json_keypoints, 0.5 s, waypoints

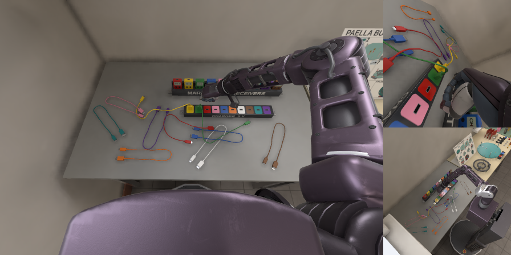R 547 -76 856, 24 2 -97, 9 99 4, 0, tips 14 32 90, 16 45 91, 6 37 59, -8 34 53, -18 33 48. Base. Head 0 63. Camera 116 -2 1431, 45 0 -89, 0 -100 0
{"arm": {"points": [517.2, -77.3, 972.7, 545.7, -85.5, 856.0, 547.5, -65.6, 856.8], "thumb": [14.5, 31.8, 90.2], "index": [15.8, 44.5, 91.5], "middle": [5.7, 36.5, 59.4], "ring": [-8.1, 33.8, 52.8], "little": [-17.5, 32.9, 47.8]}, "base": [0.0, 0.0, 0.000], "head": [-0.001, 1.099]}

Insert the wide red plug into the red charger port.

{"arm": {"points": [484.5, -77.6, 1019.7, 477.6, -103.7, 901.3, 503.7, -78.1, 899.8], "thumb": [13.5, 18.8, 90.3], "index": [13.8, 59.5, 91.5], "middle": [5.7, 36.5, 62.6], "ring": [-8.1, 33.7, 55.7], "little": [-17.7, 32.9, 50.4]}, "head": [0.002, 1.098]}
